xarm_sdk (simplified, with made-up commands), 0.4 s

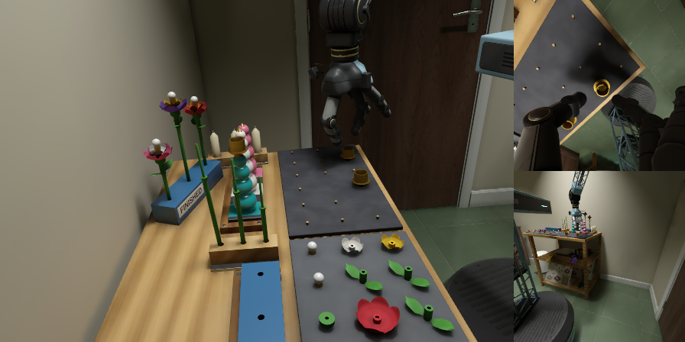R 270 500 889, 1 -4 -100, 37 -93 4, 44, tips 0 -35 175, 30 125 157, 0 32 178, -30 124 157. Base. Camera -502 951 1252, 86 -24 -46, -32 -94 -10
arm.set_servo_cartesian([270.4, 499.6, 889.5, 177.5, 0.1, 21.8])
arm.set_gripper_position(245)
arm.move_thumb(0.0, -34.8, 175.2)
arm.move_index(30.3, 124.5, 156.8)
arm.move_middle(0.0, 32.4, 177.8)
arm.move_ring(-30.3, 124.2, 156.9)
base.move(0.0, 0.0, 0.0)

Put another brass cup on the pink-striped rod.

arm.set_servo_cartesian([273.5, 491.6, 882.0, 177.0, 0.3, 23.4])
arm.move_thumb(0.0, -34.6, 175.1)
arm.move_index(30.3, 124.6, 156.7)
arm.move_middle(0.0, 32.7, 177.8)
arm.move_ring(-30.3, 123.9, 157.2)
